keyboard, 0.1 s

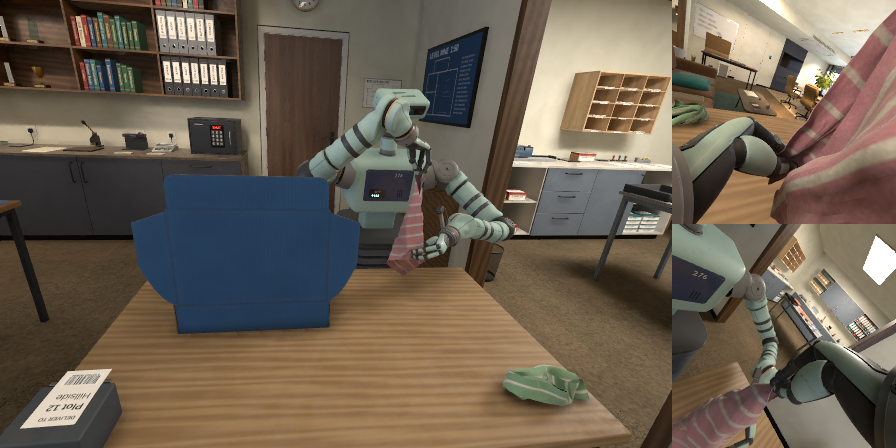R 244 169 906, 16 98 9, 87 -18 46, 0, tips 11 39 103, 19 41 105, 3 37 103. L 252 398 857, -92 39 -3, -3 0 100, 0, tips 12 -35 105, 18 -40 105, 3 -39 105. Base. Camera 566, 2 35 94, 100 -5 0

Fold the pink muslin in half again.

R> f3 w1 L> d1 r1 s5 e3 l1
